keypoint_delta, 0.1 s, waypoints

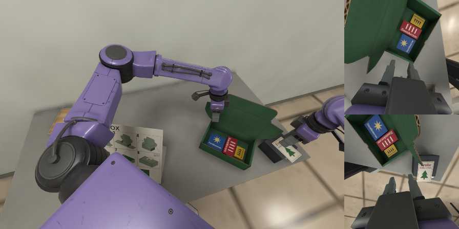R 455 514 243, -8 100 4, 77 4 64, 36. L 199 530 374, 16 98 -7, -23 -3 -97, 36. Base. Head 35 54. Camera 750, 0 81 58, 100 0 0

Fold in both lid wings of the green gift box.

R513500543526502483502498505 L483478556469505509479503507 B500500500 E499500
